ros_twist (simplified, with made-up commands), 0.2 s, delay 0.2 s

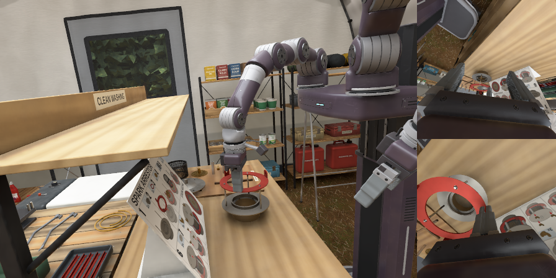R 460 158 926, 0 -1 -100, 38 92 -1, 2. L 212 437 1017, 24 -43 -87, 86 50 -1, 94. Base. Camera 554 886 1271, -2 -97 -23, -99 5 -10

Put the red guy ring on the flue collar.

right_twist: {linear: {x: -0.002, y: -0.001, z: -0.017}, angular: {x: 0.00, y: 0.00, z: 0.00}}
right_gripper: {position: 0.000}
left_twist: {linear: {x: 0.000, y: 0.000, z: 0.000}, angular: {x: 0.00, y: 0.00, z: 0.00}}
left_gripper: {position: 0.094}
cmd_vel: {linear: {x: 0.000, y: 0.000}, angular: {z: 0.00}}
